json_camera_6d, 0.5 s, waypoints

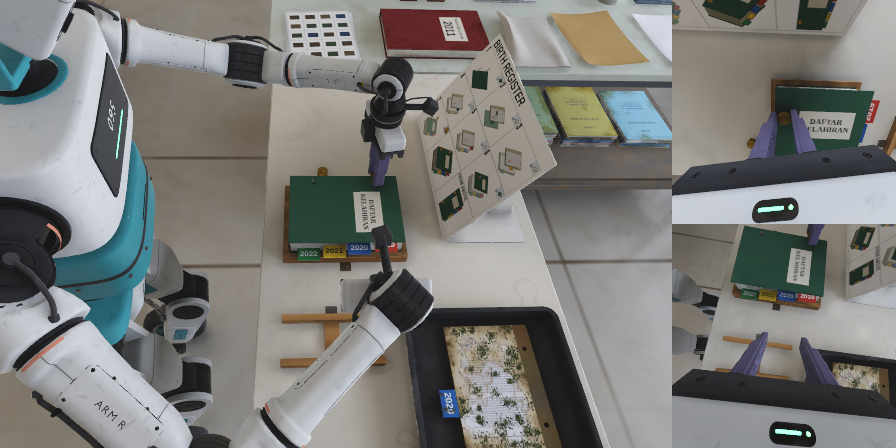R 64 117 819, -6 9 99, 100 -1 6, 60. L 91 -111 1038, -5 58 82, 22 80 -55, 25. Base. Camera 1656, 5 -58 -81
{"right": {"position": [0.064, 0.117, 0.819], "rotation": [-0.013, -0.996, 0.092, 0.998, -0.007, 0.063], "gripper": 0.060}, "left": {"position": [0.091, -0.111, 1.038], "rotation": [0.974, -0.154, 0.164, 0.220, 0.803, -0.554], "gripper": 0.025}, "base": [0.000, 0.000, 0.000]}

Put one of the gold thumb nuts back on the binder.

{"right": {"position": [0.064, 0.117, 0.819], "rotation": [-0.012, -0.996, 0.092, 0.998, -0.006, 0.063], "gripper": 0.060}, "left": {"position": [0.091, -0.110, 1.042], "rotation": [0.974, -0.154, 0.164, 0.220, 0.803, -0.554], "gripper": 0.020}, "base": [0.000, 0.000, 0.000]}
